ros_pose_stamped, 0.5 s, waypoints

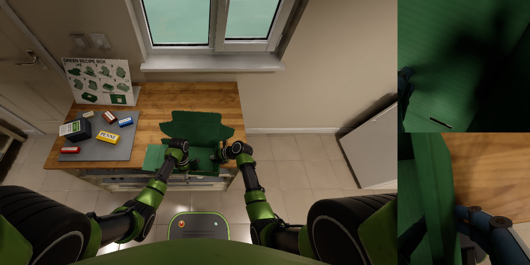R 450 -128 844, 14 -1 -99, -7 -100 0, 28, tips 0 -50 149, 12 -4 144, -12 -4 144. L 408 77 824, 16 1 -99, -97 -21 -16, 126, tips 0 75 145, 12 -74 147, -12 -74 147. Base. Head 0 60. Camera 96 -3 1772, 50 0 -86, 0 -100 0
right_pose: {position: {x: 0.4498, y: -0.1276, z: 0.8437}, orientation: {x: 0.997, y: -0.036, z: 0.070, w: 0.004}}
right_gripper: {position: 0.0283}
right_thumb: {thumb_x: 0.0000, thumb_y: -0.0497, thumb_z: 0.1485}
right_index: {index_x: 0.0115, index_y: -0.0043, index_z: 0.1441}
right_middle: {middle_x: -0.0115, middle_y: -0.0043, middle_z: 0.1439}
left_pose: {position: {x: 0.4083, y: 0.0766, z: 0.8240}, orientation: {x: -0.775, y: 0.627, z: -0.060, w: 0.053}}
left_gripper: {position: 0.1261}
left_thumb: {thumb_x: 0.0000, thumb_y: 0.0753, thumb_z: 0.1454}
left_index: {index_x: 0.0115, index_y: -0.0741, index_z: 0.1467}
left_middle: {middle_x: -0.0115, middle_y: -0.0741, middle_z: 0.1466}
base: {forward: 0.0000, left: 0.0000, turn_left: 0.000}
head: {pan: -0.001, tilt: 1.046}

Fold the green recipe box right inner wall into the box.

right_pose: {position: {x: 0.4503, y: -0.1279, z: 0.8422}, orientation: {x: 0.997, y: -0.036, z: 0.069, w: 0.003}}
right_gripper: {position: 0.0103}
right_thumb: {thumb_x: 0.0000, thumb_y: -0.0340, thumb_z: 0.1455}
right_index: {index_x: 0.0115, index_y: -0.0178, index_z: 0.1363}
right_middle: {middle_x: -0.0115, middle_y: -0.0181, middle_z: 0.1360}
left_pose: {position: {x: 0.4049, y: 0.0776, z: 0.8145}, orientation: {x: -0.776, y: 0.629, z: -0.040, w: 0.030}}
left_gripper: {position: 0.1176}
left_thumb: {thumb_x: 0.0000, thumb_y: 0.0753, thumb_z: 0.1457}
left_index: {index_x: 0.0115, index_y: -0.0679, index_z: 0.1487}
left_middle: {middle_x: -0.0115, middle_y: -0.0553, middle_z: 0.1516}
base: {forward: -0.0001, left: 0.0001, turn_left: 0.000}
head: {pan: -0.003, tilt: 1.046}
